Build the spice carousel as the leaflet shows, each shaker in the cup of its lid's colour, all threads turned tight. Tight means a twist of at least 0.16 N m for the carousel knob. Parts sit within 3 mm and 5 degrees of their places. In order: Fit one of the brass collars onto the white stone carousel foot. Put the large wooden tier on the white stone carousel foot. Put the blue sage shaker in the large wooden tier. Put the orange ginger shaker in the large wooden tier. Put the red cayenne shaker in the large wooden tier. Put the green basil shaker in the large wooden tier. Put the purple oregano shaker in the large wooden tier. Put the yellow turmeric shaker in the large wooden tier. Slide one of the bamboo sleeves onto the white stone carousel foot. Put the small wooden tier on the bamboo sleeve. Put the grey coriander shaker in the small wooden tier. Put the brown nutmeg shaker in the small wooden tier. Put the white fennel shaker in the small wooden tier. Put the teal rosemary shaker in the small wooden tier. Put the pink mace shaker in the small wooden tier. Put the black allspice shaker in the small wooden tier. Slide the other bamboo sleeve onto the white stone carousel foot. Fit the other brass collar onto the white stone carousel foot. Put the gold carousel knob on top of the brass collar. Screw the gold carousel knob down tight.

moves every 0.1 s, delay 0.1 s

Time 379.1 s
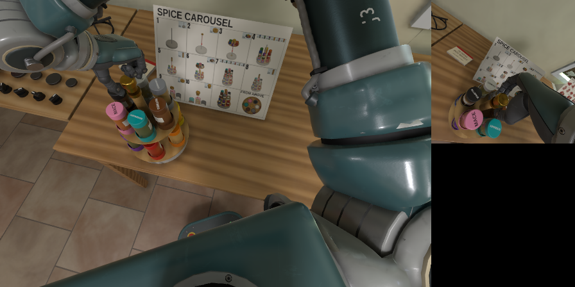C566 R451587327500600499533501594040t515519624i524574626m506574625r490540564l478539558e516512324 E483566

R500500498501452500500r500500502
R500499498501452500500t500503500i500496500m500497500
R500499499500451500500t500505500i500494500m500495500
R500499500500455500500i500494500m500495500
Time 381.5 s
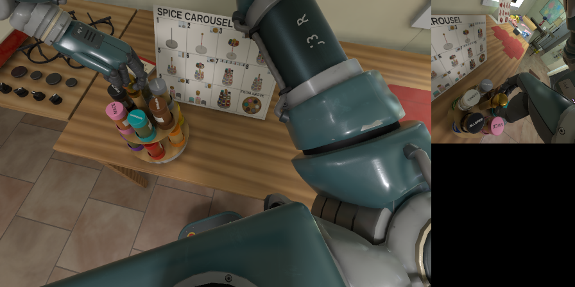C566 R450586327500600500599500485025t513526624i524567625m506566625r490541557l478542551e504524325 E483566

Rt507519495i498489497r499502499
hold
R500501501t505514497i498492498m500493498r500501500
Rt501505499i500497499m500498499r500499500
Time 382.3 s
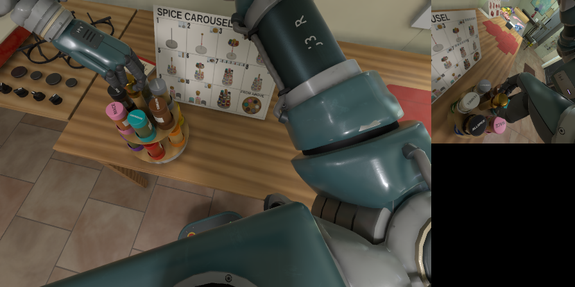C566 R450587327500600500598500480029t512524624i524569626m506568625r490542556l478542551e503525324 E483566

R500500499500456500500t501495500i500506500m500506500r500500502l500499501
R500499498501445500500m501506500r500499504l500500503
R500499498501443500500t501497500i499503500l500499504e514475496
R500499498501444500500t501499500m500501500r500499506l501498506e519469494
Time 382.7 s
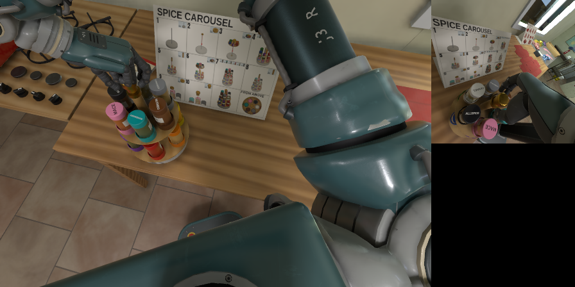C566 R450587327499600500591501542039t513520624i524575626m506574625r490541559l478542553e506521324 E483566

R501499498501444500500
R501499499500443499500t501500500r500500504l500500502
R501499500500443499500r500500502l500500502
R500499499501443500500r500500502
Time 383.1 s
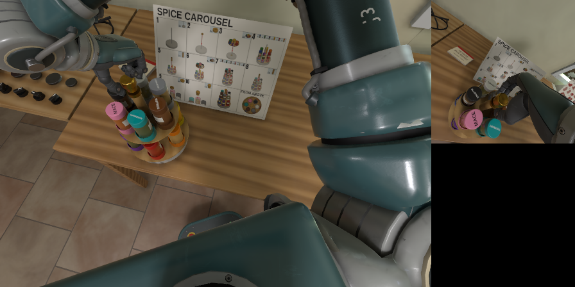C566 R451587327500600499530501595040t515520624i524575626m506574625r490540564l478540558e516512324 E483566

R500500499501444501500
R501500499500444500500l501499501
R501500499500444500500t500502500i500497500m501498500
R500499500501447500500t500505500i500495500m501496500
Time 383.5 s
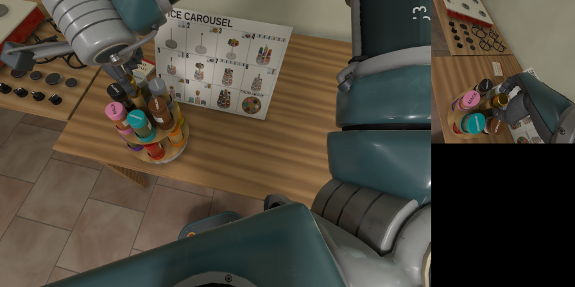C566 R451587327501600499450501586040t515520624i524575626m506574625r490540566l479539560e537514328 E483566

R500500500500451500500i500495500m500496500e535504497
R499500500500465501500t500504500i500495500m500496500e520493494
R498499500500485501500t500503500i500499499m500496500
Rt500503500m500496500
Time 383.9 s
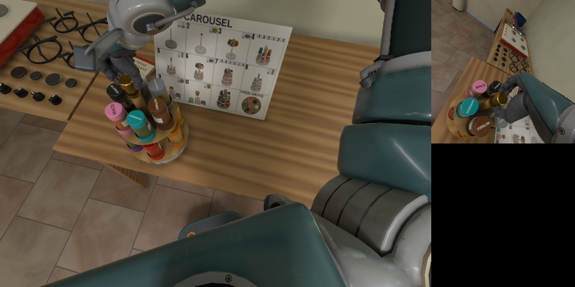C566 R451587327500600500410500543030t515525624i524570626m506569625r490540566l479539560e552517327 E483566

Rt500503500m500501500
Rt501504499i500496500m500498499l500500499
Rt501511497i499492499m500494498r500500497l500500498
R499500499500512500500t502518495i499489498m499490497l501500497e495500501
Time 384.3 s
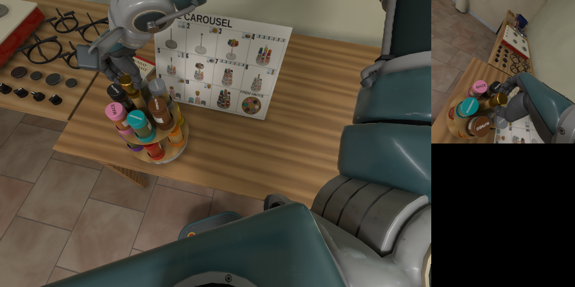C566 R451587327500600500410500543028t515526624i524570625m506569625r490540566l479539559e552516327 E483566

R499500498499531500500t501512497i499493499m500494498r500500497
R499500497499544500500r500500497l501501497
R498500498500551500500t501513496i499493498m500495498r500500497
R498501498500555500500t502515496i499492498m500493498r500500497l500500498
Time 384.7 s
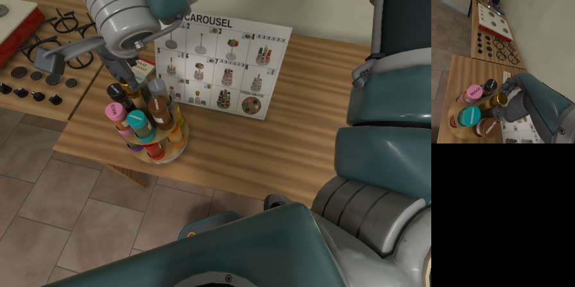C566 R451587327500600499438501579026t514527624i524569625m506567625r490540562l479539556e546514327 E483566

R498501498500557499500t503517495i499491498m500492497r500500497l500500498e444487491
R498501498499557499500t504518495l500500498
R498501499499557499500r500501497l500501498
R499501499499557500500t505518495l500501498
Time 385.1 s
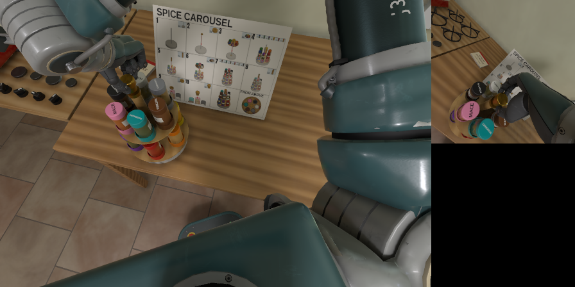C566 R451587327499600499516501599026t513527624i524567625m507567624r490540558l479540553e524509325 E483566

R499501499500558499500
R498501499499558499500t506518495m499493498r499501499l500501499e468523500
R498501500499557500500e478542510
R499501500499557500500
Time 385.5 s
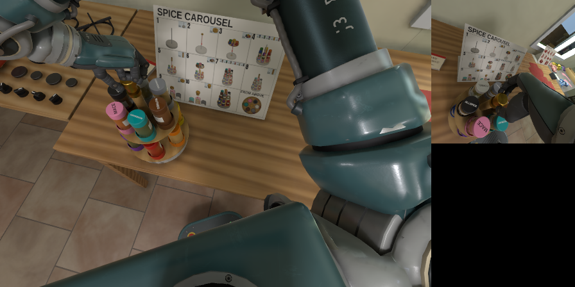C566 R450587327499600500584500555026t513527624i524568625m506567625r490541556l478541551e508514323 E483566

R500502500499557500500t506518495i498492498r500502499e488519502
R500502500499550500500
R500501500499530500500
hold
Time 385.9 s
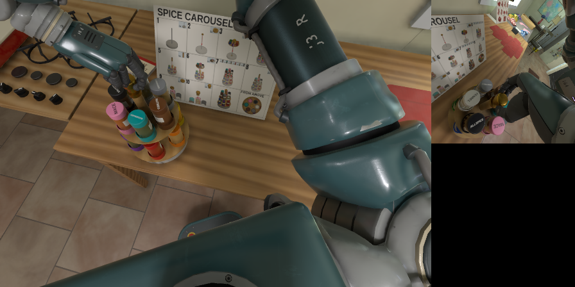C566 R450587327500600500599500484026t514527624i524568625m506567625r490543556l478541551e504524325 E483566

hold
R500501500500501501500t505516496m500494498
Rt502507498i499496499m500497499
Rt500499500i500501500m500501500
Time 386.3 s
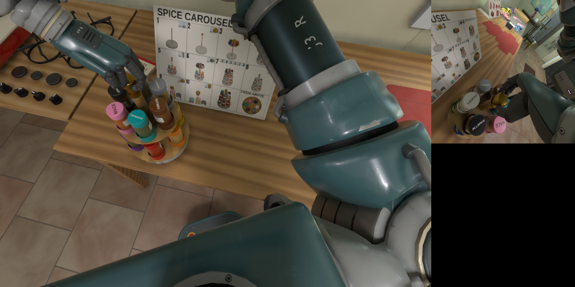C566 R450587327500600500598500480026t514527624i523568625m506567625r490543556l478541551e503525325 E483566

R500501500499497501500t500499500
R500501500500477501500t500499500i500502500m500502500
R500501499500456500500t500498500i500502500m500502500
R500500498500445500500t500497500i500504500m500503500
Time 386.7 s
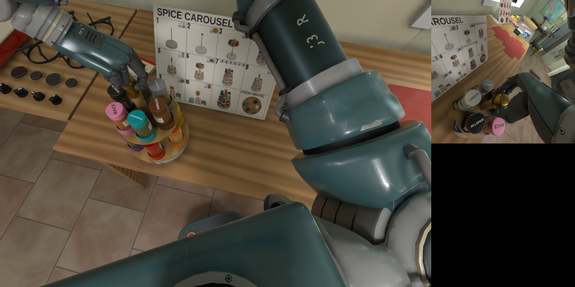C566 R450587327499600500600501502031t514524624i523570625m505569625r490543556l478541551e504524324 E483566

R500499497500443500500t501495500i500504500m500505500r500498504l500499502e514475496
R500499498501443500500m501504500l501498505e519468494
R501499498501443500500t501498500r500498507l500499504
R501499499500444500500r500500504
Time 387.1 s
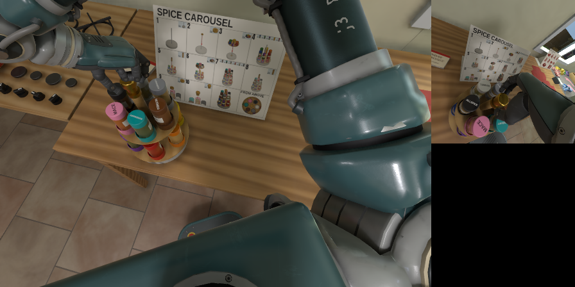C566 R450587327500600500566500575040t514519624i523574625m506574625r490541559l478540554e509515323 E483566

R501499499500444500500r500500504l500500502
R501499499501443500500r500500502
R500500499501443500500r500500502
R500500499501444500500r500500502l500500502
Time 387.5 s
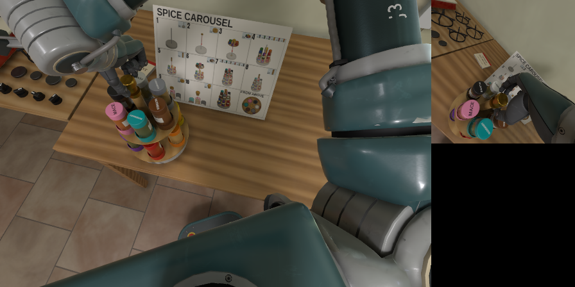C566 R451587327500600499489501599040t514519624i523574625m506574625r490541564l478540557e526512326 E483566

R500500500500444500500t501502500i500498500m500498500r500499502l501499503
R500500500500447500500t501504500i500495500m500496500
R500500500500451500500e536504497
R499499500500465501500t500503500i500495500m500496500e520491493
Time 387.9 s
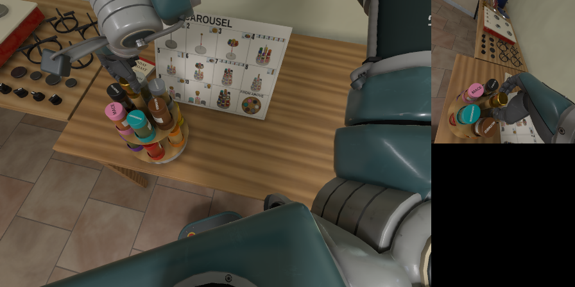C566 R451587327501600500421501561035t515522624i523571625m506571625r490540566l479539560e547518329 E483566

R498499499500485501500t500503501i501500500m500496501
R499500499i500501500m500496501
Rt500504500m500501500
R500500499t500506500
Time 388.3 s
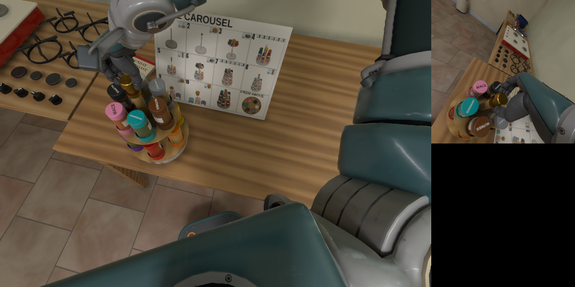C566 R451587327501600500409500542030t515525625i524571626m506568626r490540566l479539560e552516327 E483566

Rt500506498i500496499m500496498r500500499l500500499
R499500499500512500500t500512497i499492499m500490498r500500497l500500498e495502502
R499500499500531500500t501513496i499492498m500489497l501500497
R498500498500544500500m499491498r500500497
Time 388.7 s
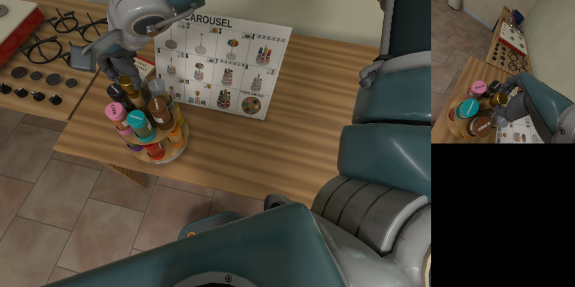C566 R451587327500600499415501553027t515527624i524569625m507568625r490540565l479539558e551516328 E483566

R498500498500552500500t501514496r500500497l501501497
R498500498499555500500t502516496i499494499r500500497e449485494
R498501498499557500500t502518495i499493499m500491497r500500497l500500498
R498501498500557500500t503520494i499492498m500490496r500500497l500500498
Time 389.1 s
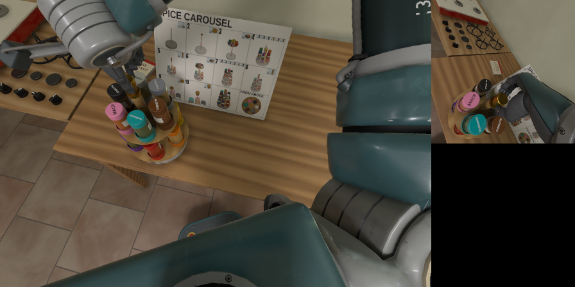C566 R451587327500600499475501597026t514526624i523568625m506567625r490540561l479540555e535511327 E483566

R498501499500557499500l500500498
R499501499499557499500r500501497l500501498e455504490
R499501499499557500500
R499501500499557500500e470524501
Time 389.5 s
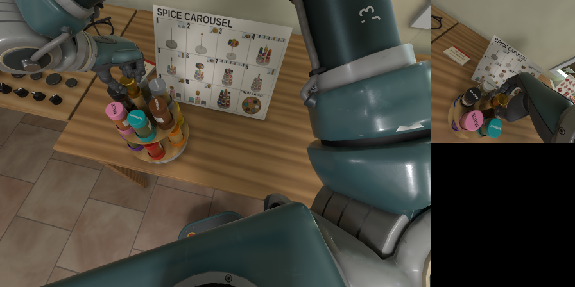C566 R451587327500600500554500584026t514527624i523568625m506566625r490540558l479540553e515510323 E483566

R499501500499558500500t504521494r499501499l500501499e479545512
R500501500499558500500
R500502501499557500500e488519502
R500501500499550500500t505520494r500502499l500501499
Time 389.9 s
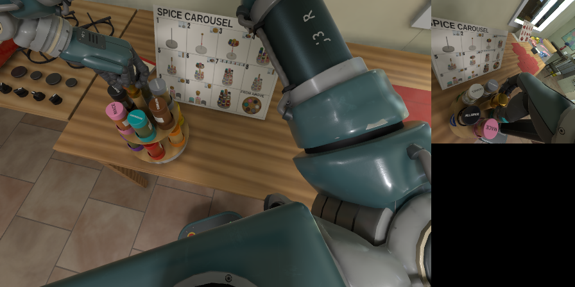C566 R450587327500600500599500517026t513527624i523568625m506566625r490541557l478541552e505523325 E483566

R500501500499530501500
hold
R501501500500502501500
hold
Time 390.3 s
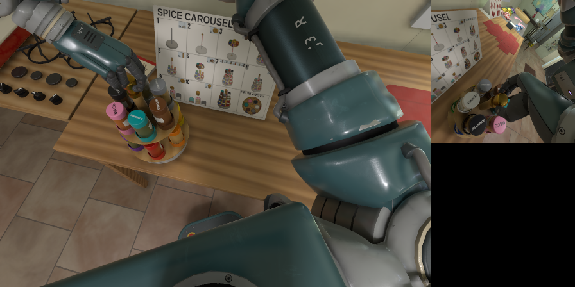C566 R450587327500600500598500481026t514527624i523568625m506566625r490543556l478542551e504525325 E483566

hold
Rt504514497i499495499m500494498
Rt501503500i500499500m500498500
R500501501500501500500t500499500i500501500m500501500
R500501500500498500500t500499500i500502500m500502500
R500501500499481501500t501499500i500502500m500502500
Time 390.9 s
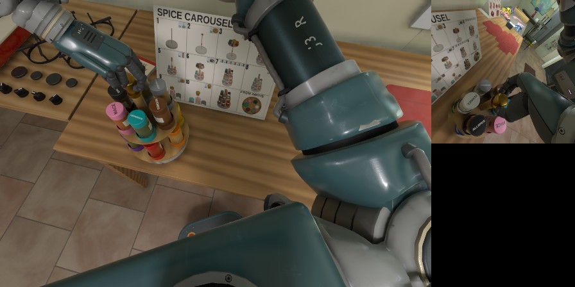C566 R450587327500600501598500480029t513525625i524569625m505568625r490543556l478542551e503525325 E483566

R500501499499462501500t501498500i500503500m500502500
R500500498500453500500t501494500i500505500m500505500r500499502l500499501e507497502
R500499497501451500500i500503501m501506500r500497503l501497503e510484498
R500499498501451500500t501497500i500502500m501504500r500498506l500499504e512464490
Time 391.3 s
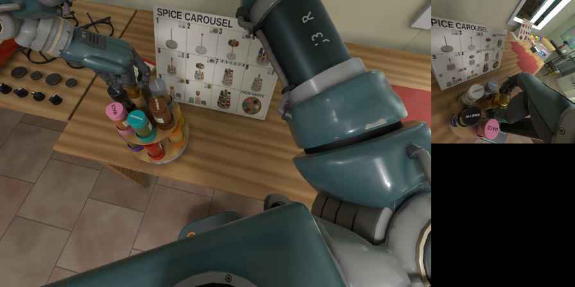C566 R450587327499600499594501533037t514521625i524573625m506572625r490542557l478541551e505523325 E483566

R500499498501451500500r500499504l500499503e517464491
R500499498500452500500l501499505
R501500499500452500500r500500502
R501500500500452500500r500500502l501500504e537502511
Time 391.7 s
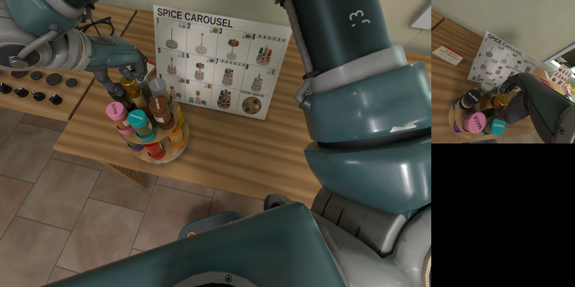C566 R451587327500600499549501587041t515519625i524574625m506575625r490541562l479539557e513512323 E483566

R501499499501452500500r500500502l500500502
R500499499501452500500r500500502
R500499498501451500500t500504500i500498500m500497500r500500503
R500500499500451500500t500506500i500496500m500495500r500500502
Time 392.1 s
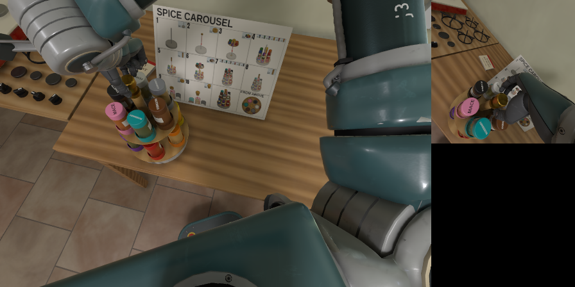C566 R451587327500600500480500598041t515519625i524574625m506575625r490540564l479539559e529512327 E483566

R500500500500455500500m500495500
R500500500501472500500t500505500i500496500m500495500
Rt500505500i500496500m500495500
Rt500505500i500501500m500495500
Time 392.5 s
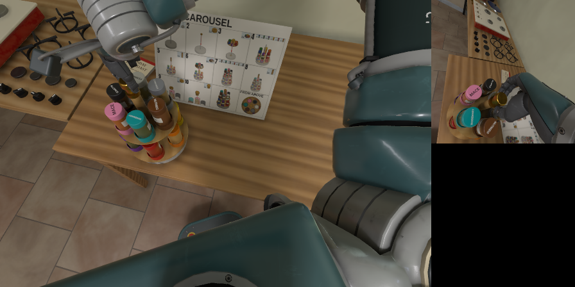C566 R450587327500600500434500575029t515525625i524570625m506568625r490540566l479539559e545517329 E483566

R499500498499501500500t500502499i500501500m500499500
Rt501509497i500497499m500497498r500500499l500501499
R499500499500504500500t502517495i499492499m500493497r500500497l501500497
R498500498500523500500t502514497i499493499l501500497e478490498
